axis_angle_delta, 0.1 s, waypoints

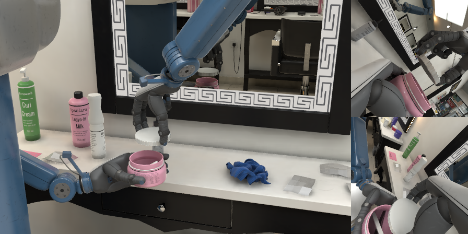R 210 -384 222, 1 0 -100, 64 76 1, 99, tips 21 7 177, 34 127 178, 9 128 178, -14 61 79, -31 60 72. L 166 -391 118, -24 -96 14, -97 24 -6, 108, tips 21 -4 178, 30 -141 179, 6 -126 178, -17 -132 172, -39 -129 154. Camera -983 -801 746, 90 26 -35, 27 -96 -1

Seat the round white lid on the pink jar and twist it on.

right position: -3.0 0.4 -0.6; rotation: 0.07 0.13 0.99 8.1; gripper: 8.4; thumb: 0.1 3.1 -0.2; index: -0.1 -1.5 0.1; middle: 0.0 -1.5 -0.2; ring: 0.0 0.0 0.0; little: 0.1 -0.1 0.1
left position: 0.0 0.0 0.0; rotation: 0.87 0.15 0.47 0.1; gripper: 9.3; thumb: 0.0 -1.7 0.1; index: 0.0 0.8 0.2; middle: 0.1 0.9 -0.1; ring: 0.0 0.0 0.0; little: -0.1 -0.5 -0.2
